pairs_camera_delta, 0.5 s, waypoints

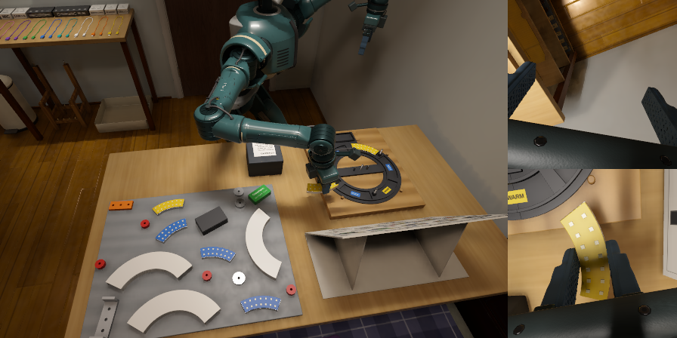R 211 49 871, 20 59 78, 24 74 -62, 29. L 436 -487 1121, -1 65 76, 44 -68 59, 110. Base. Camera 792, 1 -65 -76

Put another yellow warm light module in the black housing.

R: position x=+195 y=-27 z=+25 rotation rx=+0.0 ry=-14.4 rz=-17.4 grip=-29 | L: position x=+0 y=+0 z=+0 | base forward=+0 left=+0 turn_left=+0.0
